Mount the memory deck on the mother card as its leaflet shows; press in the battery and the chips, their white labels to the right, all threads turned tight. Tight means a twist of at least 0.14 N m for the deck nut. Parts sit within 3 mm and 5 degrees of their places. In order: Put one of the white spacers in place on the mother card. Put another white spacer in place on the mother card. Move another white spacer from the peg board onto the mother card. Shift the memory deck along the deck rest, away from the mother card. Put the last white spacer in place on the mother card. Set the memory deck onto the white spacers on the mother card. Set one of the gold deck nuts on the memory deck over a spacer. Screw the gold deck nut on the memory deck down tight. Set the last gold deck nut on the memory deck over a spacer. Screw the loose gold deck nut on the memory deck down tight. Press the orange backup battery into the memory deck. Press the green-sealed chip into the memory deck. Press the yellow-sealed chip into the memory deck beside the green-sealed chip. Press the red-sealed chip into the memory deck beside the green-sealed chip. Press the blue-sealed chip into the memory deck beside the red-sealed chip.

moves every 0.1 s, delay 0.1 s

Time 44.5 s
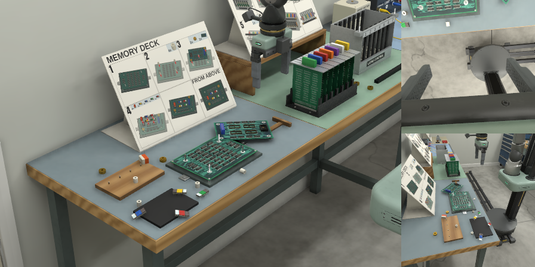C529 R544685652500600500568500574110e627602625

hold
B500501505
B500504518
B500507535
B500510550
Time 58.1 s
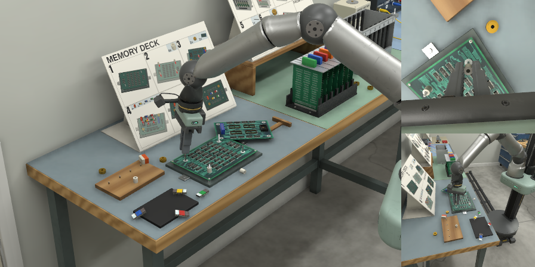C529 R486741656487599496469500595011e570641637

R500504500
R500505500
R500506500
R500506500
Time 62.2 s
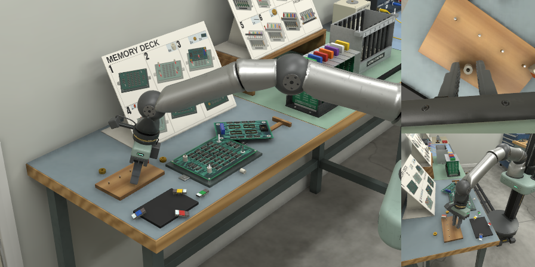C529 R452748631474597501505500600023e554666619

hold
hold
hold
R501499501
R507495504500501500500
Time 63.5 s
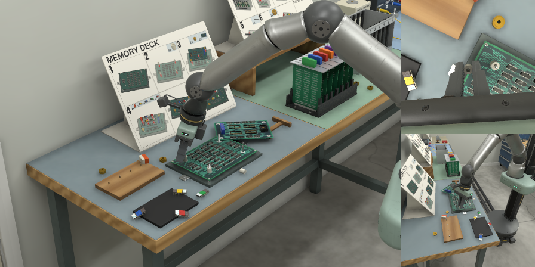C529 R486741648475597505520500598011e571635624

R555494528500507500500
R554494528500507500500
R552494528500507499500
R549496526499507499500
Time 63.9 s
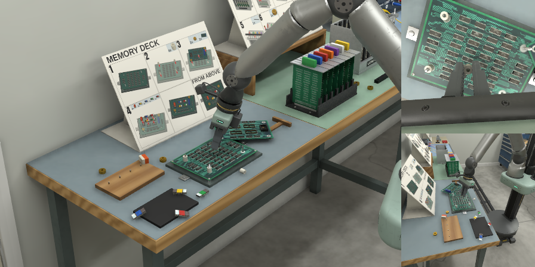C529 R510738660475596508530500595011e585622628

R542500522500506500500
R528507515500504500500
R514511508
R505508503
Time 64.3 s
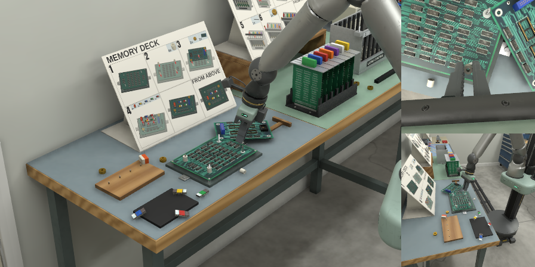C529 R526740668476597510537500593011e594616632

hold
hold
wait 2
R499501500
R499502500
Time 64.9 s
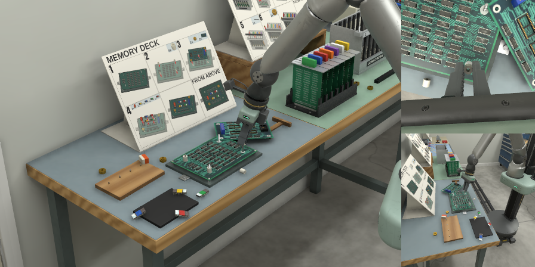C529 R527741668476597510537500593011e594617633

R500504500
R500505500
R500506500
R500506500
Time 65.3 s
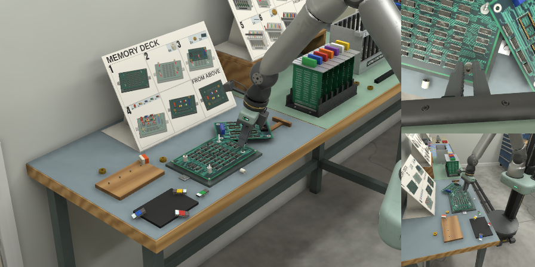C529 R527742668476597510537500593011e593618634

R500506500
R500505500
R500505500
R500506500
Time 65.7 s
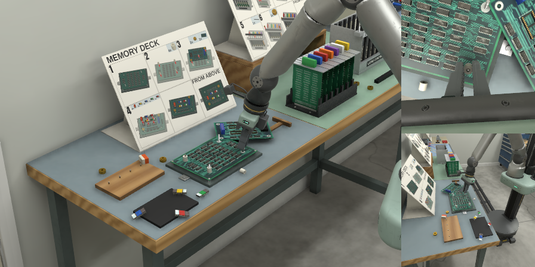C529 R527745668476597510537500593011e592619635

R500505500
R500503500
hold
hold
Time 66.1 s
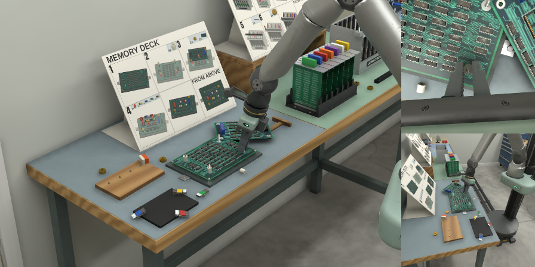C529 R527747668476597510537500593011e591620635

R500500500500500500510
R500500500500500500509
hold
R500495500500501500500
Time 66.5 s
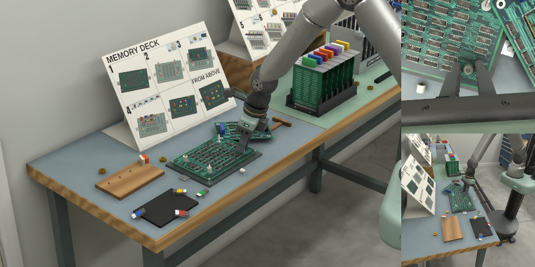C529 R527747668476597510537500593021e591620635

R499486500
R496480507498508499500
R491478519494518497500
R487484529491527496500
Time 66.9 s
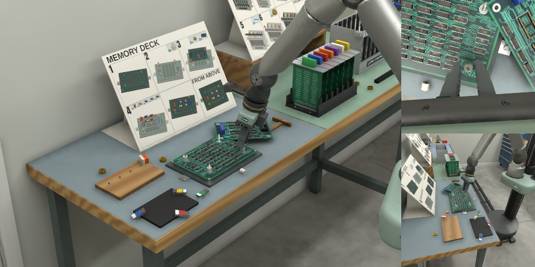C529 R526742669477597510542501591020e592618633

R485492535490534495500
R483498537491537494500
R482500537492537494500
R484501535493535494500
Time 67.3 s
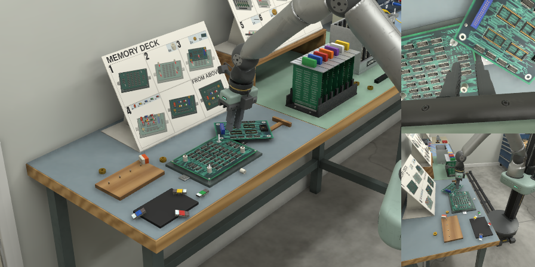C529 R520737684488599504580507559020e584625636

R486503532495532494500
R489506524497524495500
R493510515498515497500
R497508508499508499500
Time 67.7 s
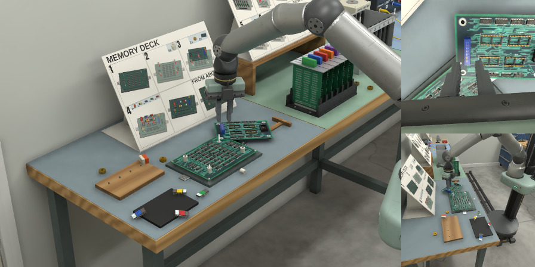C529 R514738697498600499599503516020e574639642

R499504503
hold
hold
R500501500
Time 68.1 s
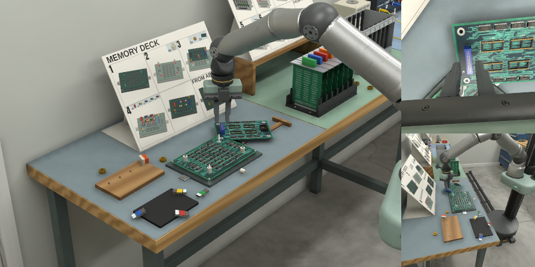C529 R513741699498600498600502509020e572642644

R500506500
R501513500
R500516500
R500514500
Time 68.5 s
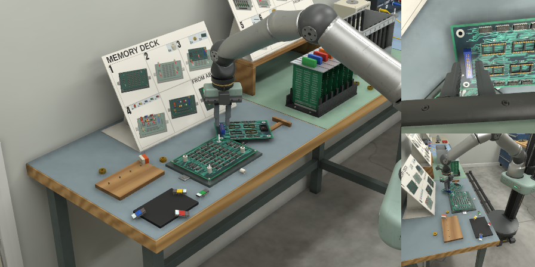C529 R513744699498600498600502509020e572644644

R500508500
hold
hold
hold
R500500500501500500480
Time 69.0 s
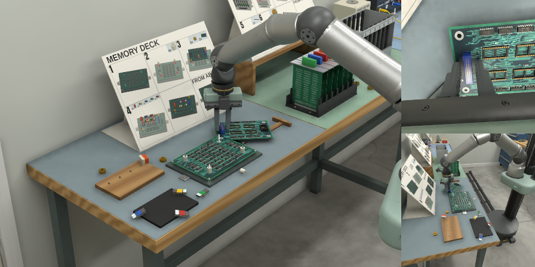C529 R513747699498600498600502509020e571645645

hold
R500500500500500500500
hold
R504497502500502500500
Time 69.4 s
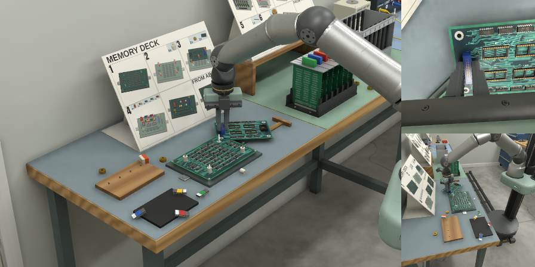C529 R513747699498600499600502509010e571645645

R511491506500505500500
R523489513500509499500e507489499
R537492520500515498500
R538497520501516499500
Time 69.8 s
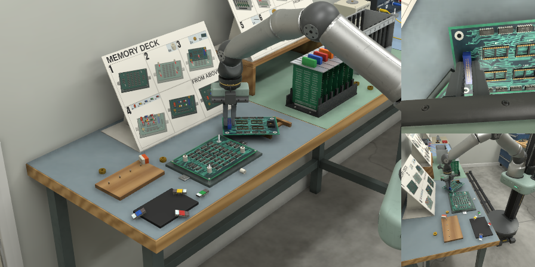C529 R521744703499600499600501499010e573642644

R529503515501511499500
R516506508500506499500
hold
hold
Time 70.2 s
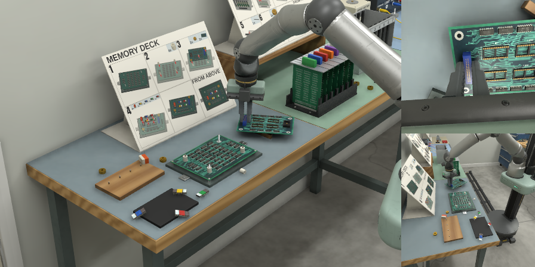C529 R532745709500600500599500484010e576639646

R500500500
hold
R500501500
R499503500
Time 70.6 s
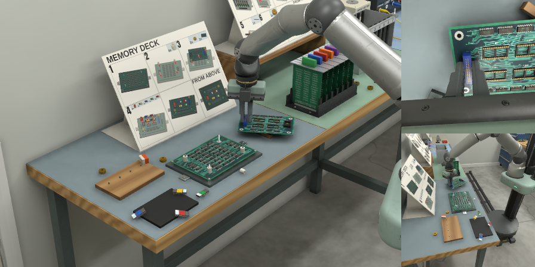C529 R532745709500600500599500484010e576639646

R500505500
R500505500499500500500
R500503500
R500501500
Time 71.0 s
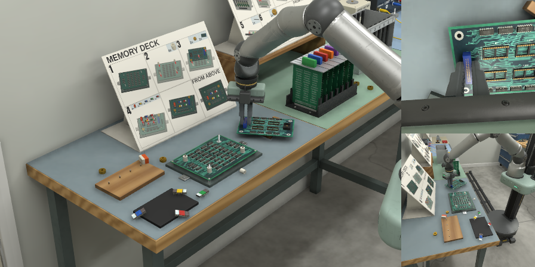C529 R531747709500600499599500484010e576640647

hold
hold
R500501500500500500513
hold
hold
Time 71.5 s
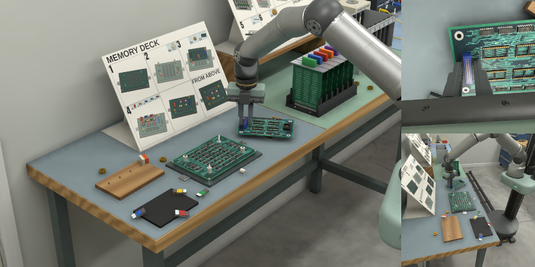C529 R532748709500600499599500484023e576640647

hold
hold
R500493499
R500485498499500499500
R499481484496493496500
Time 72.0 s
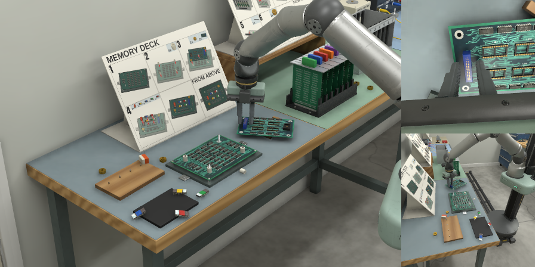C529 R532746708500600499599500484023e576640647

R498482465490484491500
R497488449485478488500
R497495442482475487500
R497498439479474487500
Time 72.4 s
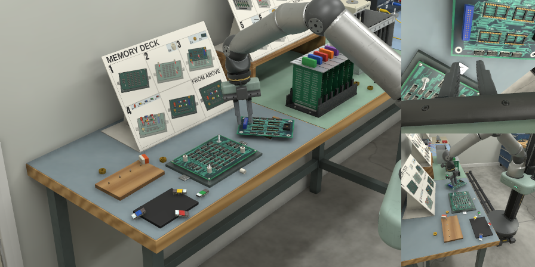C529 R530739692515598484598486510023e576638644

R496498437476474488500
R496498438474475490500
R496498438472476491500
R496501442473479493500
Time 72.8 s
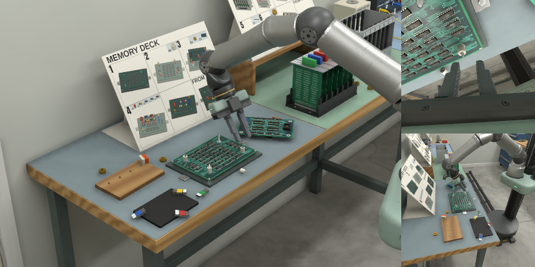C529 R528738665541583462583484553023e570645642

R497507449475483495500
R498512465482489497500
R499515484491495499500
R500511495
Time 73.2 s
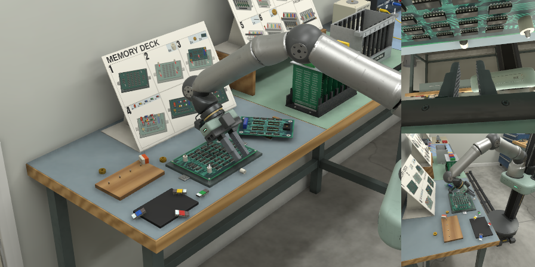C529 R526742646555566449568499573023e564655642

R500505499499500500500
hold
hold
R499506500
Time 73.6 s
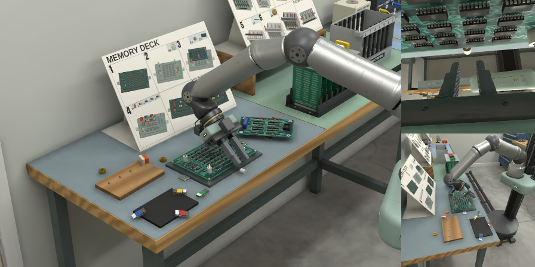C529 R526744645556565448568500573023e563658642

R499512501
R500514501
R500513500
R500508500
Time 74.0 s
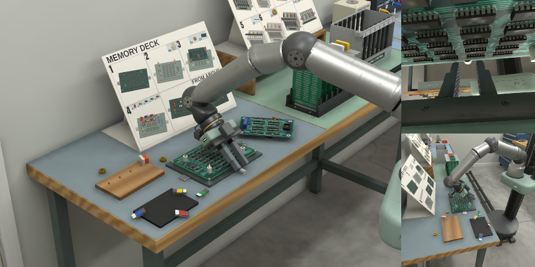C529 R526749646556565448568500573023e562661643

hold
hold
hold
R500500500500500500477
hold
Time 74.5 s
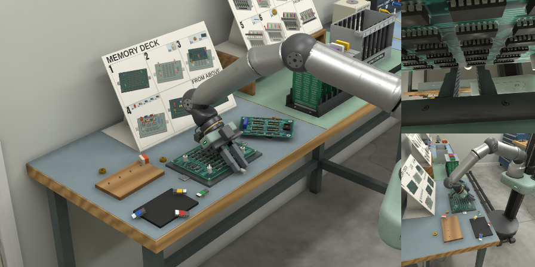C529 R526750646556565448568500573023e562662643

hold
hold
R499499500
R499491502500500502500
R498482505500498507500
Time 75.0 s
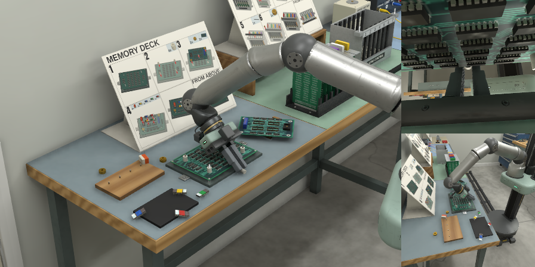C529 R526750646556565448568500573011e562662643

R495479515499494521500
R490482524498490534500
R488488531500486540500
R486494532502484543500
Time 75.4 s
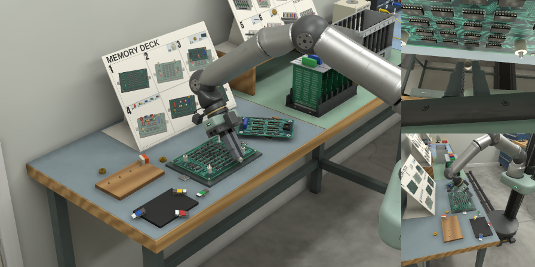C529 R524742652538579451558520579011e570648645

R486496533505483543500e538464513
R486495534508482543500
R485494533512481542500
R486494534514482541500
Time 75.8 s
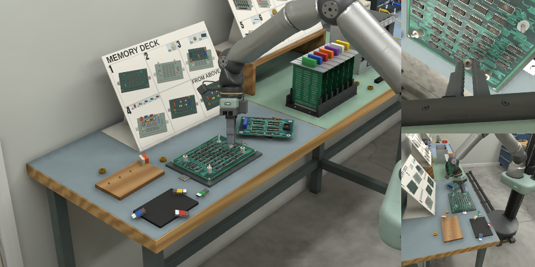C529 R518740666492592463515538591011e586632652

R487495532515484538500
R488498529516486534500
R491502521513490525500
R494506513508494515500
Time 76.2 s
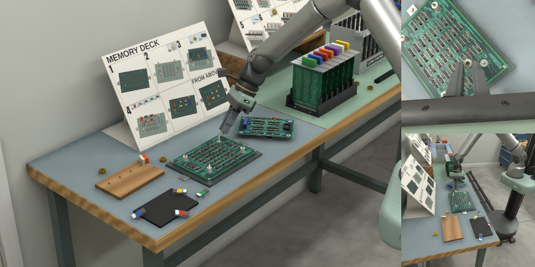C529 R513738680449583477475512596011e605629666

R496505506504498508500
R499502502
hold
hold
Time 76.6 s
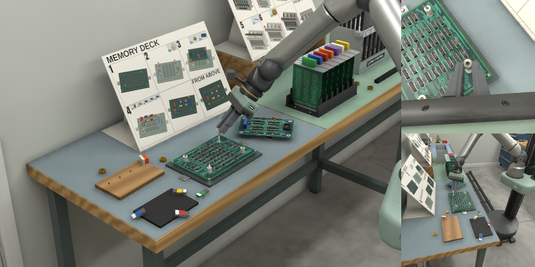C529 R511739684438576481470500595011e612634674

hold
R500501500
R499502500
R499504500
R500505500
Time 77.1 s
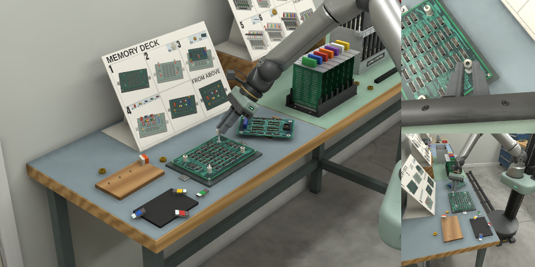C529 R511740684439576480470500595011e611635675

R500505500
R501508500
R501510500
R500501500
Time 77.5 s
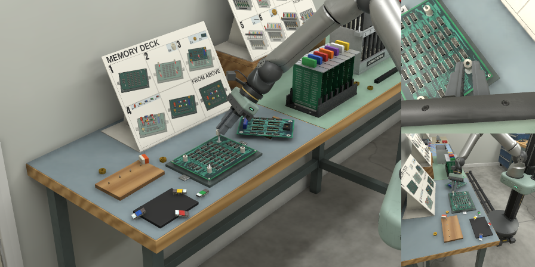C529 R511740684437575481470499595011e612636676

R500501500500500498500
hold
hold
hold
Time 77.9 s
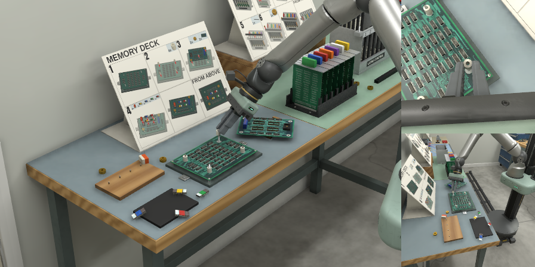C529 R511740684438576480470500595011e611635675

hold
R501499500
R501497500
R500497500
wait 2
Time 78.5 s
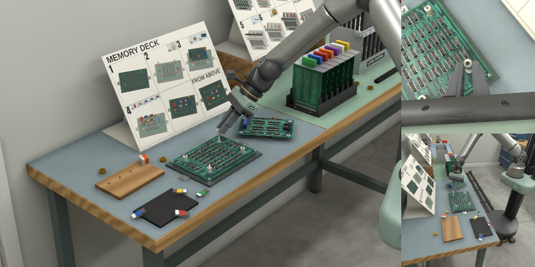C529 R511740684439576480470500595011e612634675

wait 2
R500501500
R500502500
R500504500
R500506500
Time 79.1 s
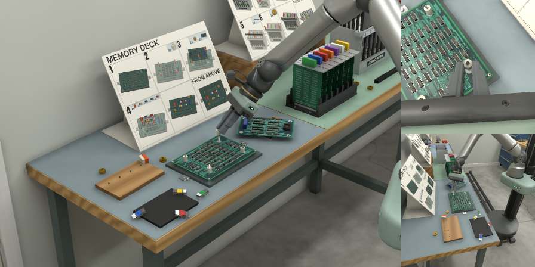C529 R511740684438576480470500595011e612635675

R500507500
R500509500500500499500
R500501500500500499500
hold
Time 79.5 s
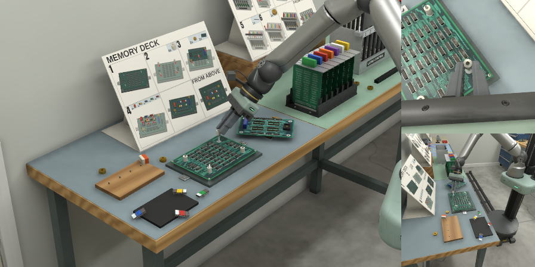C529 R511740684438576480469499595011e612636676

hold
hold
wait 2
R500501500500500499500
R499502500
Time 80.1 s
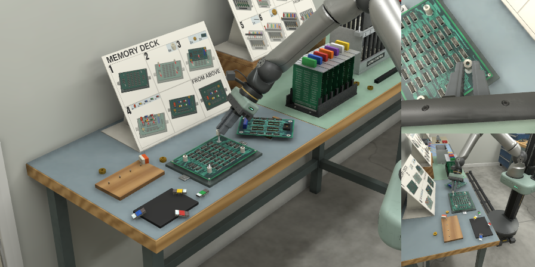C529 R511740684438576481470500595011e612635675

hold
R499503500
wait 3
R499503500
R499504500
R500504500
